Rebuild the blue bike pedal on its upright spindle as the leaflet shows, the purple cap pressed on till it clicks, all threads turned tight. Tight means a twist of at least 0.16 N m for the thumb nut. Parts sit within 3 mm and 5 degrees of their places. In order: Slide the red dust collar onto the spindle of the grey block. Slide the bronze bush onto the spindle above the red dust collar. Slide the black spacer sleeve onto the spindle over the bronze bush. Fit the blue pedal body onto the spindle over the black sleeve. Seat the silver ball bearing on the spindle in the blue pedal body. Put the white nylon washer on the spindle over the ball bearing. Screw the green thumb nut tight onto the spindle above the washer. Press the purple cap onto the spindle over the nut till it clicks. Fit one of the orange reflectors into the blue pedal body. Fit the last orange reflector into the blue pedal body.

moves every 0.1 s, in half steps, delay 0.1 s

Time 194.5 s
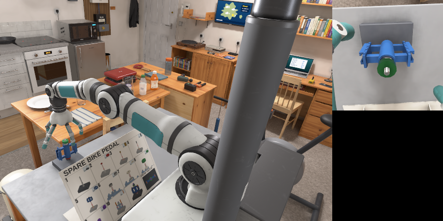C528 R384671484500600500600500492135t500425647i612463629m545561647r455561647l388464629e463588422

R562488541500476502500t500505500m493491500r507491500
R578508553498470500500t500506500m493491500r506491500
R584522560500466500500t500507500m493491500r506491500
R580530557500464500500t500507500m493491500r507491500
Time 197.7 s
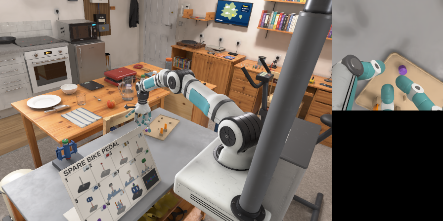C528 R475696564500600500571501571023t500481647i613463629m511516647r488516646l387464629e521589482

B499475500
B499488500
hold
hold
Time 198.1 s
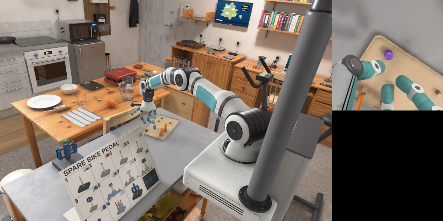C528 R480696570500600500571500571023t500481647i613463629m511516647r488516646l387464629e529589491

hold
hold
hold
hold
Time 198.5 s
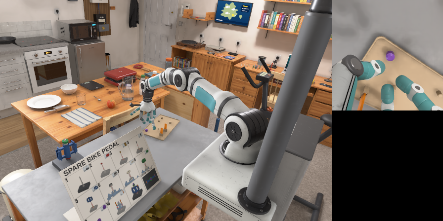C528 R480695570500600500571500571023t500481647i613463629m511516647r488516646l387464629e529589491

hold
hold
R502512498
R502524500
R502530502
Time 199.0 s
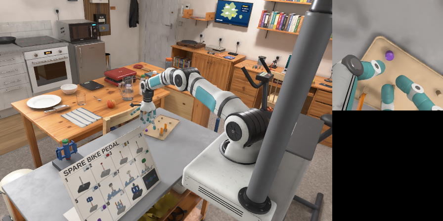C528 R480696570500600500571500571023t500481647i613463629m511516647r488516646l387464629e529590491

R502528502
R502518500
hold
hold
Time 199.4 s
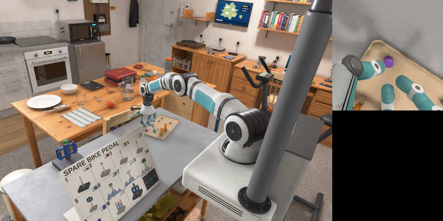C528 R480702570500600500571500571023t500481647i613463629m511516647r488516646l387464629e528596491

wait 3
R500498498
hold
hold
R500498496
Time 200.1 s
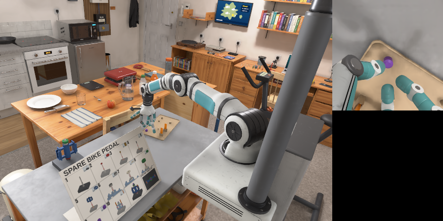C528 R480702570500600500571500571023t500481647i613463629m511516647r488516646l387464629e528596491

hold
hold
R502510500
R502524500
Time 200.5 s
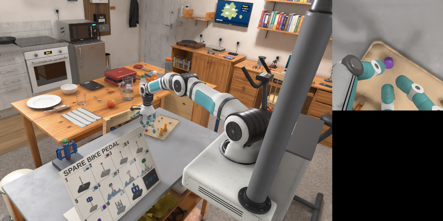C528 R480703570500600500571500571023t500481647i613463629m511516647r488516646l387464629e528596491

R502532498
R500530500
R500530498
R500524496
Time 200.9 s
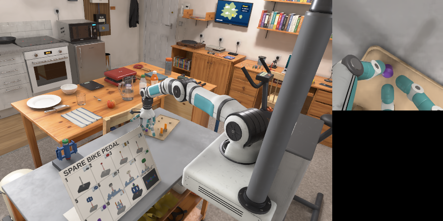C528 R480709571500600500571500571023t500481647i613463629m511516647r488516646l387464629e528603492

R502512498
R502502498
hold
hold
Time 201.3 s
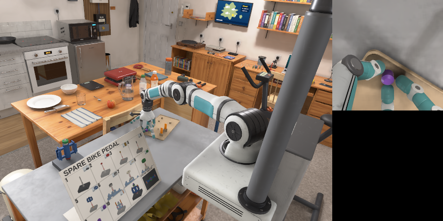C528 R480712571500600500571500571023t500481647i613463629m511516647r488516646l387464629e528607491

Rt500504500m498497500r502498500
Rt500505500m497495500r503496500
Rt500505500
Rt500505500m497495500r503496500
Rt500501499m499499499r500499499
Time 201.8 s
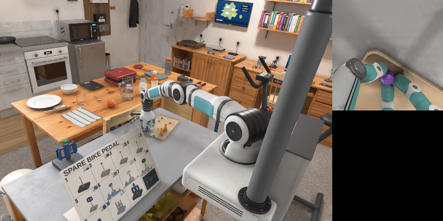C528 R480712571500600500571500571016t500485647i613463629m509513647r490513647l387464629e528607491

Rt500504497i498501502m497496497r502497498l502500502
Rt500506496i494502505m496495496r503496497l506502505
Rm497496497
R502494498i494502505l506502505
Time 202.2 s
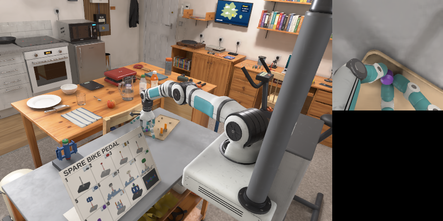C528 R480712570500600500571500571014t500486646i611464631m508512647r491513646l389464631e528607491

R502486498i494502505l506502505
R493472491500498500500i494502505l506502505
R476458479i494502504l506502504
R456448465500498500500i493502504l505502504
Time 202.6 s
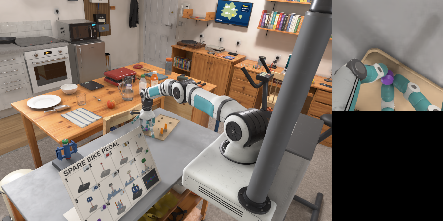C528 R479710570500600500570500571013t500486646i604467637m508512646r491513646l397467637e528604491

R441440453500496500500i494502504m497496498l504501503
R430436446i494502504l504501502
R426438443500496500500l500500499
R426440441500496500500l499500499
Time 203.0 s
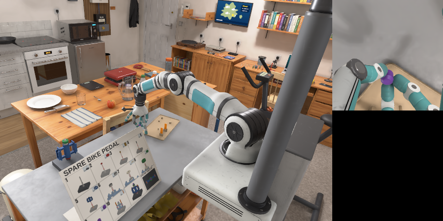C528 R467698561500600500569500573013t500486646i596469642m508512647r491513646l402468641e522592487

R426442441500496500500l503501501
R426442443500496500500
R426444443498494500500
R426444443498494500500
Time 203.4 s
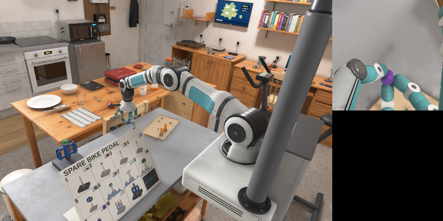C528 R452687550500600501567500575013t500486646i594470643m508512647r491513646l404469641e515585479

R424444443500496500500
R426444443500496500500
R428448443500496502500
R441456453
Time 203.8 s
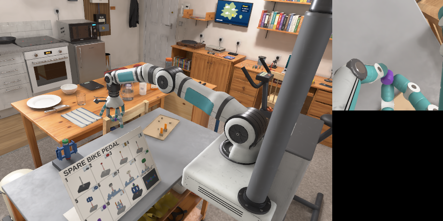C528 R435675538501600500564499577013t500486646i594470643m508512647r491513646l406470642e508585472

R460468465500498500500
R480482482
R495492493
hold
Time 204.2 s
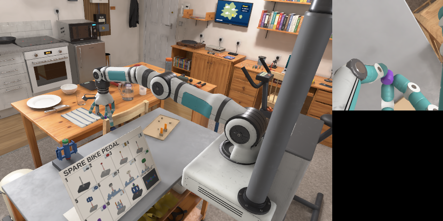C528 R423667529501600501562499578013t500486646i594470643m508512647r491513646l406470642e504590468

hold
hold
hold
R506498499
R508498499
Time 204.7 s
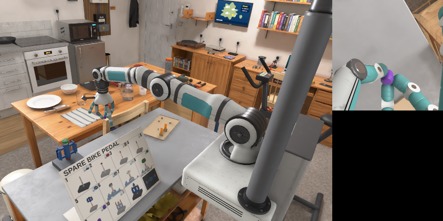C528 R423667529500600500562499578013t500486646i594470643m508512647r491513646l406470642e504591468

hold
R506498501
hold
hold
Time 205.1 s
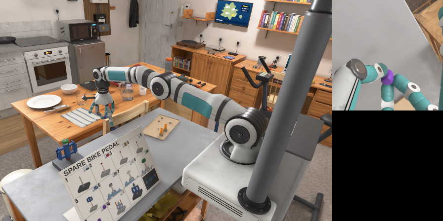C528 R423667529500600500562500578013t500486646i594470643m508512647r491513646l406470642e504590468

B500501500
B500507500
B501518500
B501531500
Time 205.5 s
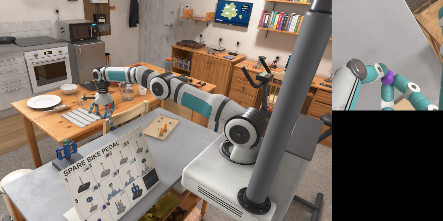C528 R423667529500600500562500578013t500486646i594470643m508512647r491513646l406470642e504590468

R499498492500500500500 B501543500
B501553500
B502559500
B502562501
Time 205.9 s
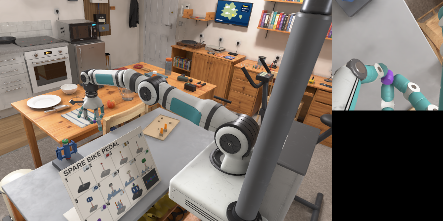C528 R409667513500600500562500578013t500486646i594470643m508512647r491513646l406470642e493590455

B502562501
B501559500
B501553500
B501545501
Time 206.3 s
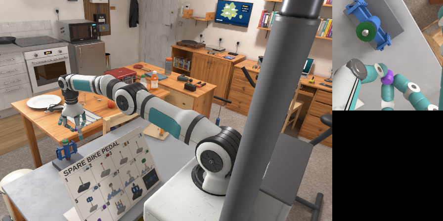C528 R392667492500600500562500578013t500486646i594470643m508512647r491513646l406470642e476590434

B501535501
Rr503495497l501500501 B501523500
B500510500
hold
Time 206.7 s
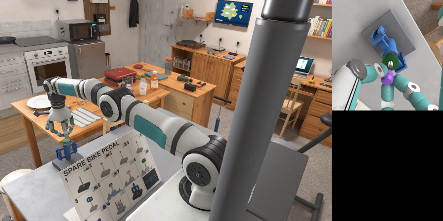C528 R383667482500600500562500579013t500486646i594470643m508512647r491512646l406470643e465590422

hold
hold
hold
hold
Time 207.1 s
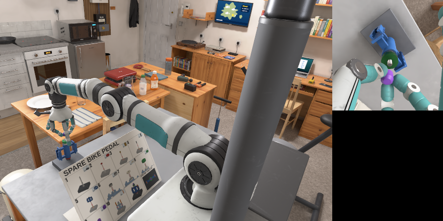C528 R384667482500600500562500578013t500486646i594470643m508512647r491512646l407470643e465590422

hold
hold
hold
B501500500
B503499500
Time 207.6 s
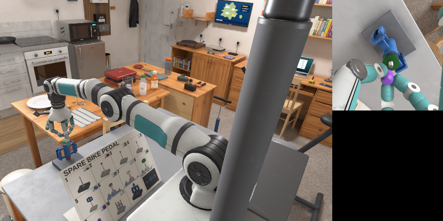C528 R384667482500600500562500579013t500486646i594470643m508512647r491512646l407470643e465590421

B504498500
hold
hold
hold
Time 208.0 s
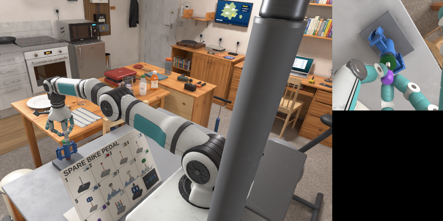C528 R383667483500600500562500579013t500486646i594470643m508512647r491512646l407470643e464590423

hold
hold
hold
R506516501500500498500
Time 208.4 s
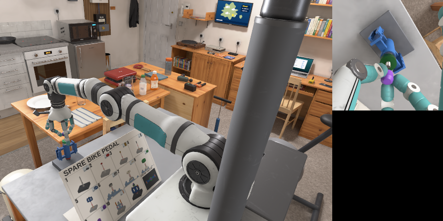C528 R383667483500600500562500579013t500486646i594470643m508512647r491512646l407470643e465590423

R506532501
R504532500500500498500
R504516500
R504512498
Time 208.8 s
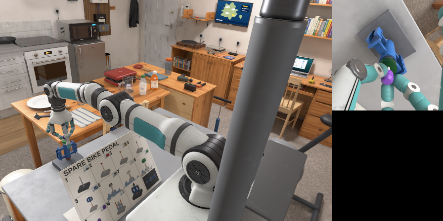C528 R383672483502600500562499579013t500486646i594470643m508512647r491512646l407470643e464597423

R504508498r504496498
hold
hold
hold
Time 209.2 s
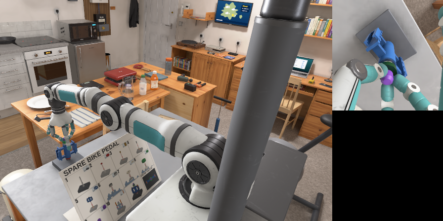C528 R383674484502600500562499579013t500486646i594470643m508512647r491513647l407470643e464600423

Rt500502499m498498499r502498498
Rt500499500m500499500r500499500
Rm500501500r500501500
Rt500499500m501501500r500501500
Rt500499500r500501500
